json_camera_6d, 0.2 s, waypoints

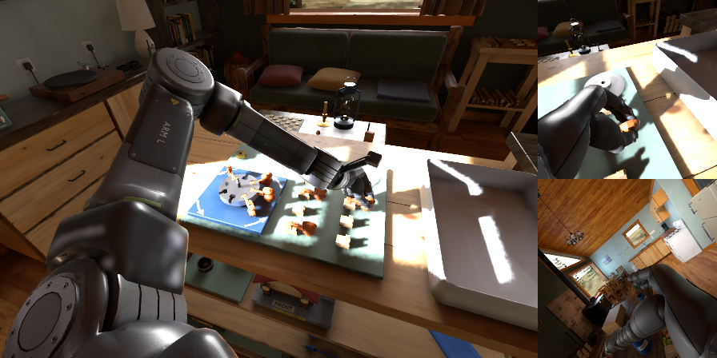R 489 11 -153, 73 -39 56, 67 24 -70, 96, tips 15 -12 123, 21 106 124, 4 106 125, -13 107 122, -28 104 102. L 256 57 673, 53 75 39, -35 61 -71, 9, tips 15 -34 125, 23 -57 126, 6 -58 125, -10 -40 65, -21 -39 59. Base. Head 49 38. Camera 532, -4 -77 -64
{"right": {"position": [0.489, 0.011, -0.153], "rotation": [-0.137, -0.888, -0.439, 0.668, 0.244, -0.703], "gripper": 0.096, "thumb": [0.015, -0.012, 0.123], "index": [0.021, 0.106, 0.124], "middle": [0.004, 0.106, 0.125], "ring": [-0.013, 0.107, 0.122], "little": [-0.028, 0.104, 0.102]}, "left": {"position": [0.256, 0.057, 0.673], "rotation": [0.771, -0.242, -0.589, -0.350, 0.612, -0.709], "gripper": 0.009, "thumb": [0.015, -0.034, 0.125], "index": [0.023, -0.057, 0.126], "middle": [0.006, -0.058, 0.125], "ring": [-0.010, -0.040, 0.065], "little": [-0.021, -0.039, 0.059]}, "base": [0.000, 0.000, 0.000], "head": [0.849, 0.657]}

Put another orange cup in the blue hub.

{"right": {"position": [0.489, 0.011, -0.153], "rotation": [-0.136, -0.889, -0.437, 0.669, 0.243, -0.703], "gripper": 0.096, "thumb": [0.015, -0.012, 0.123], "index": [0.021, 0.106, 0.124], "middle": [0.004, 0.106, 0.125], "ring": [-0.013, 0.107, 0.122], "little": [-0.028, 0.104, 0.102]}, "left": {"position": [0.256, 0.057, 0.673], "rotation": [0.772, -0.236, -0.590, -0.354, 0.611, -0.708], "gripper": 0.000, "thumb": [0.017, -0.052, 0.117], "index": [0.022, -0.047, 0.122], "middle": [0.005, -0.049, 0.121], "ring": [-0.010, -0.040, 0.062], "little": [-0.020, -0.039, 0.056]}, "base": [0.000, 0.000, 0.000], "head": [0.833, 0.654]}
